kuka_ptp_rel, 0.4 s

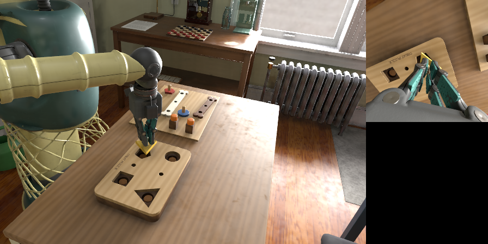R joints 116 44 75 118 108 85 -82, 626 -123 99, -1 0 -100, 47 88 0, 8. Torso joints 424. Camera 1048 -632 597, -42 72 -55, 84 54 6

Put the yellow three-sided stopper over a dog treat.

PTP_REL {A1 -1.39, A2 4.22, A3 -0.70, A4 -7.46, A5 -1.93, A6 2.35, A7 -12.63}
GRIP(0.2)
